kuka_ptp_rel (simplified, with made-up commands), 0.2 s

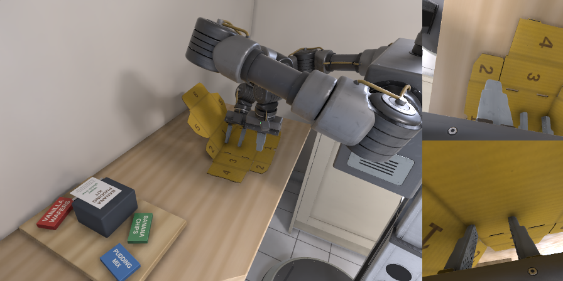R joints 78 15 -94 78 -52 16 48, 531 28 923, -17 60 -78, -96 -28 0, 45. L joints 105 11 -108 128 -69 3 131, 380 92 1002, 1 0 -100, 96 27 0, 0. Torso joints 794. Base. Camera 49 785 1517, 52 -65 -55, -77 -63 3

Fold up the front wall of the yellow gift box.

R: PTP_REL {A1 -0.20, A2 -0.36, A3 -0.25, A4 -0.85, A5 0.13, A6 0.24, A7 -0.42}
L: PTP_REL {A1 -3.30, A2 -7.06, A3 -0.40, A4 -4.05, A5 0.42, A6 -2.31, A7 3.07}
L: GRIP(0.4)
SET_torso({t1 2.1})
